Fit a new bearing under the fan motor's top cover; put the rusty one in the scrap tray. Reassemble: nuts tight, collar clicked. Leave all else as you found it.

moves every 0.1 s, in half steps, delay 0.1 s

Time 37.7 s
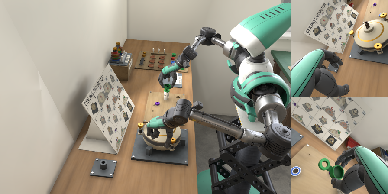C531 R536695599500600499401500511031t515522624i524568625m506569625r490543556l478542551e599646672 L519676460500600500563500422052t515487624i524420625m506420625r490460566l479461560e611650430

R499600504t501513498i499495499m500493498e502538504
R498600499t501514497i499494499e494536498
R500594500t501516496i499493498m500492497
R500574500t502518496i499492498m500491497
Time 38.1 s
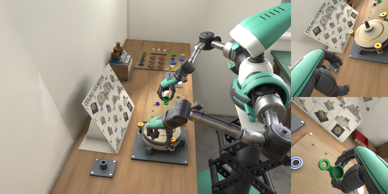C531 R536716601500600500401500511031t515522624i524568625m506569626r490543556l478542551e600654673 L519676459500600500563500422052t515487624i524420625m506420625r490460566l479461560e611650430

R503554500t502519495m500490496
R501528498t501516496i499493498m500492497
Rt501513497i499495499m500493498
hold
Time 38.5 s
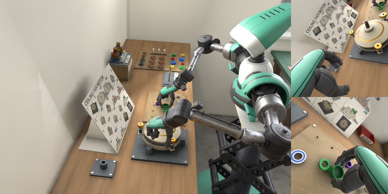C531 R536726601500600500401500511031t515522624i524568625m506569625r490543556l478542551e599659672 L519676459500600500563500422052t515487624i524420625m506420625r490460566l479461560e611650430

hold
R500500500
R500504500
R500506500
